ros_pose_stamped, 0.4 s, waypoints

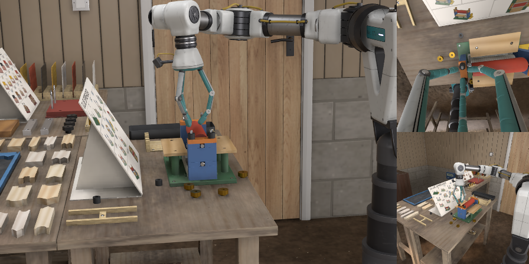R 535 -146 180, -6 5 -100, -63 -78 0, 27, tips 0 -20 200, 18 10 199, -17 10 199. Base. Camera 754 1628 588, -13 -96 -24, -99 14 -2
pose: {position: {x: 0.5346, y: -0.1464, z: 0.1804}, orientation: {x: -0.942, y: 0.333, z: 0.034, w: 0.014}}
gripper: {position: 0.0274}
thumb: {thumb_x: 0.0000, thumb_y: -0.0200, thumb_z: 0.1999}
index: {index_x: 0.0177, index_y: 0.0103, index_z: 0.1992}
middle: {middle_x: -0.0172, middle_y: 0.0097, middle_z: 0.1995}
base: {forward: 0.0000, left: 0.0000, turn_left: 0.000}

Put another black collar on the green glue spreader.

pose: {position: {x: 0.6336, y: -0.1536, z: 0.1383}, orientation: {x: -0.899, y: 0.429, z: 0.087, w: 0.030}}
gripper: {position: 0.0275}
index: {index_x: 0.0171, index_y: 0.0098, index_z: 0.1993}
middle: {middle_x: -0.0176, middle_y: 0.0098, middle_z: 0.1996}
base: {forward: 0.0000, left: -0.0002, turn_left: 0.000}
